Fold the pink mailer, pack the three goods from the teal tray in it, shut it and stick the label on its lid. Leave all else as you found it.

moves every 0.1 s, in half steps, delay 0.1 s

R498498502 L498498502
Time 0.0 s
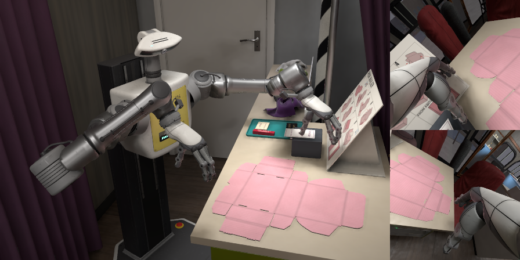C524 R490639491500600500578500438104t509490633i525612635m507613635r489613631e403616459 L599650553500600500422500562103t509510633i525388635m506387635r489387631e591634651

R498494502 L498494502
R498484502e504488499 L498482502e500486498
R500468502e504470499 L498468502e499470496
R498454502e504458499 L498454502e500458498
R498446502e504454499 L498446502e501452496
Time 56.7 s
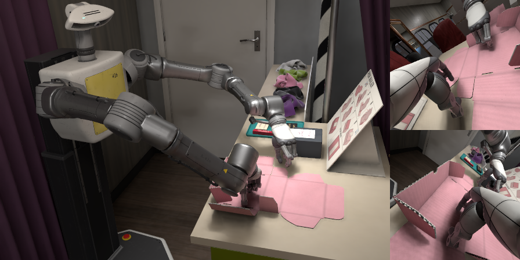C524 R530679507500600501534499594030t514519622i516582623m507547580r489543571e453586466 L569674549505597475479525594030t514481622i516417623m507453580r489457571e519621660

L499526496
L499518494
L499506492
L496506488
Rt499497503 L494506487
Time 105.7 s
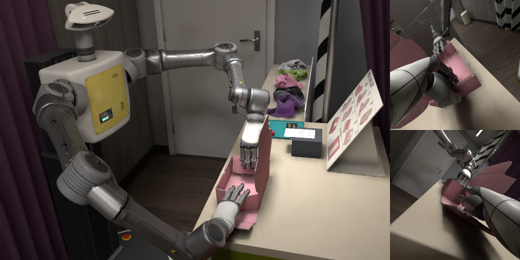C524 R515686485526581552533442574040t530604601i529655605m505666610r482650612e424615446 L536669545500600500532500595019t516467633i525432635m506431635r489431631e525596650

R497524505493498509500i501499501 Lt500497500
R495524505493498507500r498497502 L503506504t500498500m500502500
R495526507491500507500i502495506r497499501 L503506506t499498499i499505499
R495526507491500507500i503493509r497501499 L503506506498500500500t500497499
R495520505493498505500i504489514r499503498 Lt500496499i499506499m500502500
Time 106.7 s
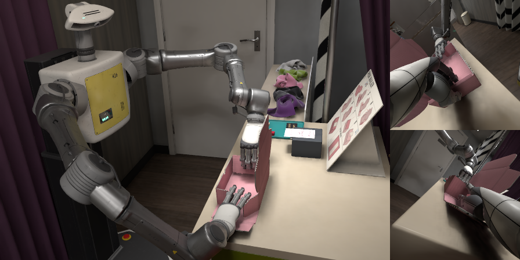C524 R514689485521583551536444575044t530604601i528662594m505666610r480655607e426615447 L536669545500600499532501595015t516464633i525433635m506433635r489431631e525596650

Ri504481521r501501499 L503502506502500500500t500492498i498510497
Ri505481521 Lt500491497
Ri504480522 L503500506502500500500t500490497i498511496m500505498r500501500
Ri504481521 Lt500489497i499512496
Ri504480521 L503498508502500498500t500489496i499513495r500501500
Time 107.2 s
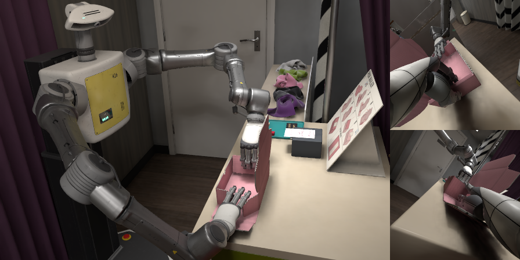C524 R515688485521583552536444574042t530604601i529660597m505666610r481657605e426615447 L536669546500600500532500595013t517463632i525433635m507433635r489433631e525596650

R495522505i504478522 Lt500488496i498514496m499506498r500502500
Ri504477523 Lt500488495i497515495m499507497
Ri503478522 Lt500484495i497517495m499509497
Ri503478522 Lt500483494i498518494m500510496r500503499
Lt500482494
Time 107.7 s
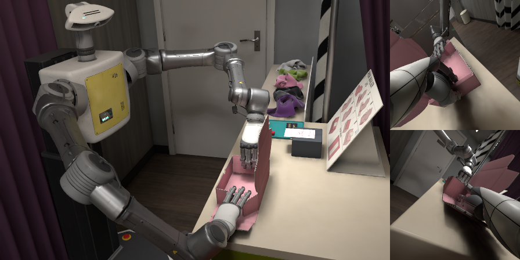C524 R515688485521583552536444574041t530604601i530658600m505666610r481657605e426615447 L536669546501600501532499595012t517462632i525434636m506433635r489434631e525595650

Ri503478521 Lt501481493i497519493
Ri502476522 Lt501480492
Ri502476523 Lt501479491i497520492m499510496
Lt501479491r500503499
Lt501479491
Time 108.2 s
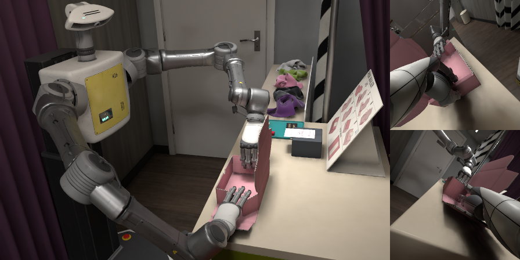C524 R515688485522582553536443574041t530604601i530657601m505666610r481657605e426615447 L536669546501600501532499595011t517461632i525434636m506434635r489434631e525596650

Ri502476522 Lt500479492
Lt500482493i497518493m500509496
R495526505 Lt499488496i498514495m500508497r500501500
R495524505i502476521 L503500504t499491497i498512496m500507497
R495520505 L502506502504500499500t498494498i499511497m500506498
R495518505 L502510502506500499500t498495499i499510497m500505498r500501500
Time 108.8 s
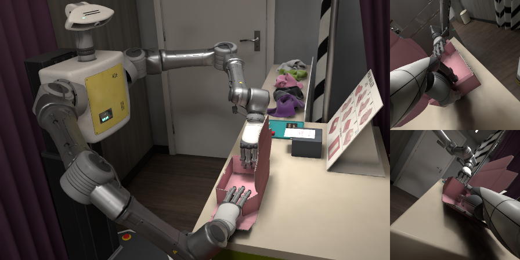C524 R515687485522582553536443574040t530604601i529656603m505666610r481657605e426615447 L536669546501600501532499595012t517462633i525434636m506434635r489434631e525596650

R495518505i502478519 L504516501508500497500t498496499i499509497
R495518505 L504522501508500497500t498496499m500503499
L504526501508500497500t498496499i499507498
Ri502481516 L504526501508500499500t498496499i499505499m500501500
L504520501506500499500t498496499
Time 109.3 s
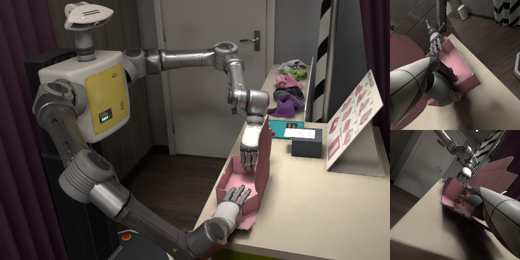C524 R515686485521583552536444574038t530604601i529652608m505666610r481657605e426614447 L537671545503600507532493594012t516465633i525436635m506436634r489435631e525595646

Ri502482516 Lt498496499m500501500
Ri502483515 Lt498496499
R495520505i503484515 L501508504t498496499i499505499m500501500
Ri503484515 Lt498494498i499506498
Ri503484515 L501508506t500484494i498511496m500503498r500502500
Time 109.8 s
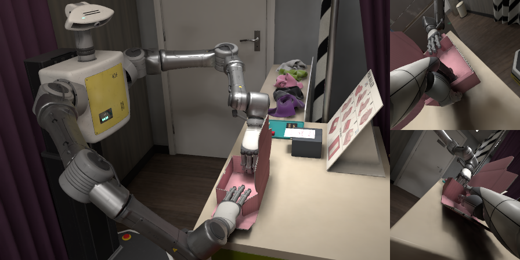C524 R515686485521583552536444574039t530604601i529654606m505666610r481657605e426614447 L537673545503600509532490594013t516465634i525436635m506435634r489435631e525596645

Ri503484515 L501508508496500501500t501474489i498516493m500506497r500503499
Ri503483516 L501506508t501475490r500503499
L501504506494500503500t500476491i497517494m499507498r500503499
Ri502483515 L499504506t500478492
L499502506496500503500t500478491i497517493r500503499
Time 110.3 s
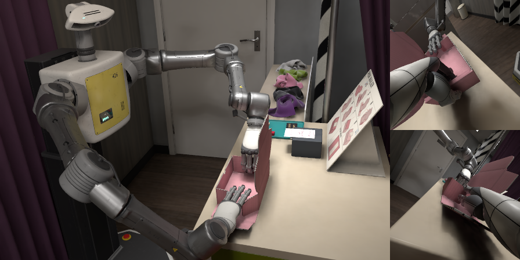C524 R515686485521583552536444575040t530604601i529655605m505666610r481657605e426614447 L537673546502600506532493595008t517461632i524437635m506436634r489437631e525597647

Ri503485514 L499504506496500501500t500479491m500507497r500504499
Lt500479491i498518492
Lt499479492
Lt499480492r500504498
Lt499480492i498517493
Lt499480492
Ri502485514 Lt499480492
Lt499480492
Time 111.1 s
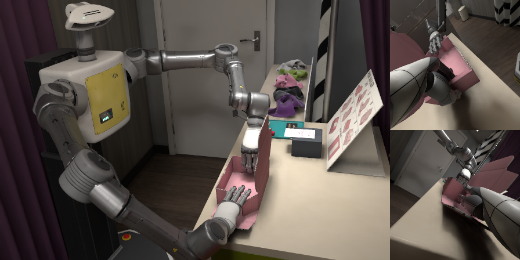C524 R515687485521583551536444575039t530604601i529654605m505666610r481657605e426614447 L537673546502600505532495595007t517460632i525437635m506437634r489437631e525597648

Lt499480492
L501502504496500503500t499480492
Ri503486513 L501502506490500503500t498480492
L501502508486500504500t498480492r500503499
Ri503487513 L501500508486500504500t498480492
L503500506486500504500t498481492r500504499
L503500506487500506500t498481492
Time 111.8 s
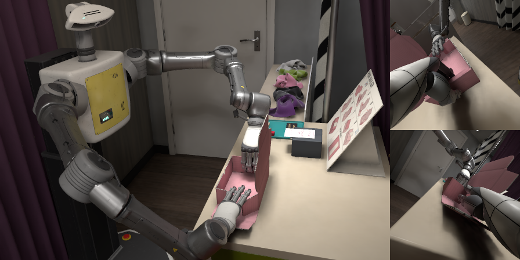C524 R515687485521583551536444575040t530604601i529654605m505666610r481657605e426614447 L537673546500600497532503595006t517460632i525437635m506437634r489437631e524600652

L503500506487500506500t498481493i497518493
L501498506486498504500t497482493m500508497r500505498e496514515
L501498504490498501500t497482493i496518492
Ri502485515 Lt497482493r500506498
Ri502484515 Lt497482493
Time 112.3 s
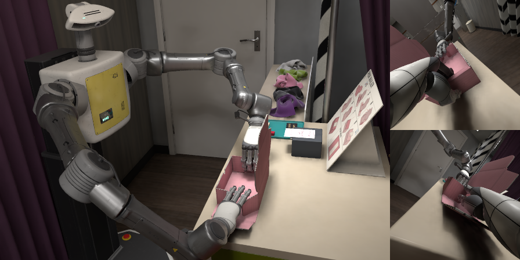C524 R515687485521583551536445575040t530604601i529656603m505666610r481657605e426614447 L537673547496599487531513594006t517459632i526437636m507436635r489436631e523603656

R494518503 L502498502t497482493
Lt497482493i498518492
Lt497483493
Lt497483493m499508496
Ri503486514 L500500502506500499500t496483493r500506497
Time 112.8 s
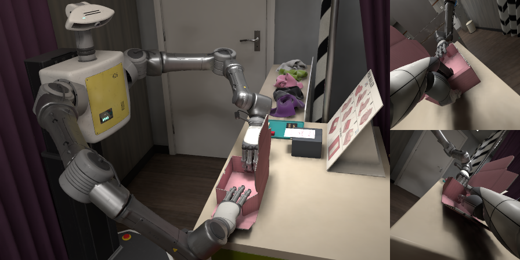C524 R515687485521583551536444575039t530604601i529654605m505666610r481657605e426614447 L537673547496599487532513594006t517459632i525437635m507437635r489437631e523603656

L500502500514500496500t496483493
Ri503486514 L500504500517500493500t496483493
L500504500519498493500t496483493r500505498
L500506500519498493500t496483494m500507497
L500508500519500493500t496483494
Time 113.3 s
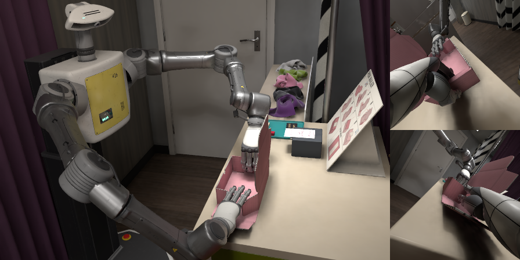C524 R515687485521583551536444575040t530604601i529656604m505666610r481657605e426614447 L537673546500600500531499595005t517459632i525438635m506438634r489438631e524599651

L500510502519500493500t496482493
L500510502519498493500t496480492i497518493m499507497
Lt496480492r500503499
L501510504506500499500t496480492i496517493
Lt496479492i495516493
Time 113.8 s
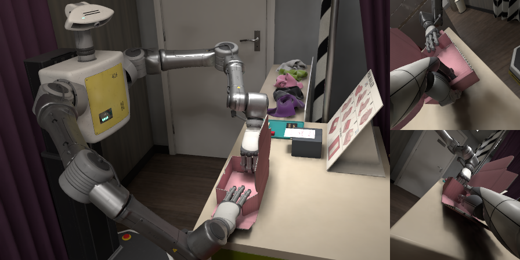C524 R515687485521583551536444575040t530604601i529656604m505666610r481657605e426614447 L537673546505599514531485594004t517460632i527440635m506439634r489440630e525595644

Ri503484515 Lt496479492m500506498
Lt496479492
Ri503484515 Lt496479492
Lt496479492
Lt496479492
L501514506502500500500t495479492
Ri503486513 L501516506504500499500t495479492
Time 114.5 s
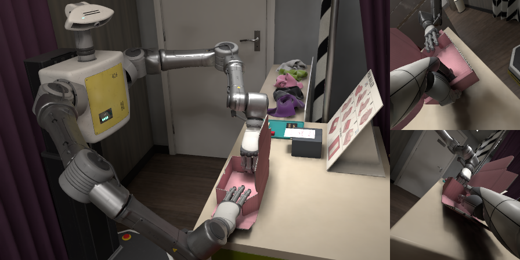C524 R515687485521583551536444575039t530604601i529654605m505666610r481657605e426614447 L537673546505599515531484594004t517460632i524440635m506439634r489440630e525594643

L501520504506500499500t495479492e502500484
L503522504506500499500t495479492e500502488
L503522506506500499500t502475490i498515494r500501500
L503524508t502475489
Lt502475489
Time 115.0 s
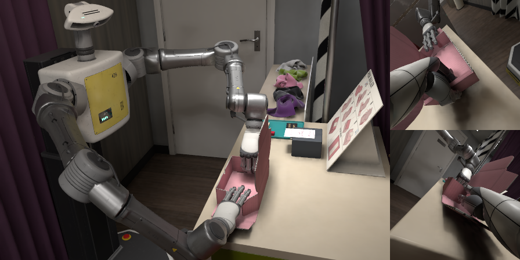C524 R514687485521583551536445575039t530604601i528654605m505666610r481657605e426614447 L537674546507598518531481593004t517461633i525441634m506441633r489441630e526593641

Lt502475489
Lt502475489
Lt502475489
Lt502475489
Ri504487513 Lt502475489
R497512505 Lt502475489
R497500505i504487513 Lt502475490
R497484505 Lt502475490
